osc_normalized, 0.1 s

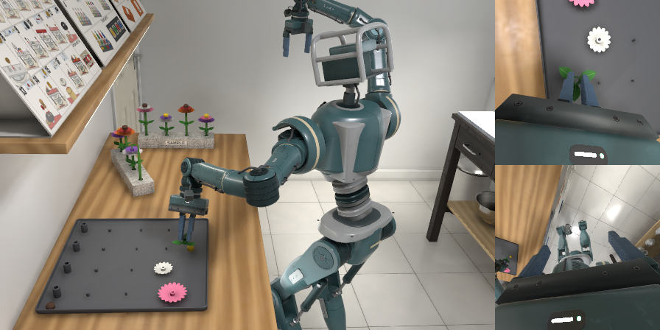R 395 -132 485, 0 0 -100, 0 -100 0, 110. L 141 576 65, -26 35 -90, 80 61 0, 15. Base. Camera -841 1236 899, 66 -61 -45, -66 -75 4

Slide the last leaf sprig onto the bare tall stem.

[0.000, 0.000, 0.000, 0.000, 0.000, 0.000, -1.00, 0.150, -0.016, 0.017, 0.000, 0.000, -0.085, 1.00, 0.000, 0.000, 0.000]
